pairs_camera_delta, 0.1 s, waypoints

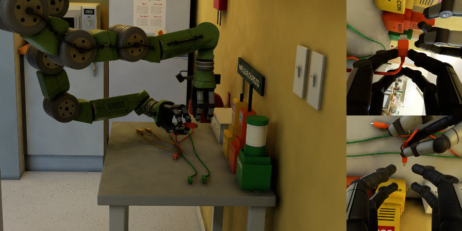R 94 -2 1685, -3 97 25, -16 -25 95, 25, tips 19 -20 146, 18 21 146, -18 20 147, -18 -20 147. L 32 26 1681, 58 29 -76, 19 -96 -22, 10, tips 18 11 145, 18 -16 145, -18 -4 146, -18 4 146. Base. Camera 552, 3 -97 -26

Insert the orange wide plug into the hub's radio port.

R: position x=+2 y=+0 z=-9 thumb thumb_x=+0 thumb_y=+0 thumb_z=+0 index index_x=+0 index_y=+0 index_z=+0 middle middle_x=+0 middle_y=+1 middle_z=+0 ring ring_x=+0 ring_y=-1 ring_z=+0 | L: position x=+0 y=+0 z=+3 rotation rx=+1.1 ry=-0.1 rz=-0.4 grip=-10 thumb thumb_x=+0 thumb_y=-37 thumb_z=-28 index index_x=+0 index_y=+52 index_z=-43 middle middle_x=+0 middle_y=+50 middle_z=-53 ring ring_x=+0 ring_y=-51 ring_z=-52 | base forward=+0 left=+0 turn_left=+0.0
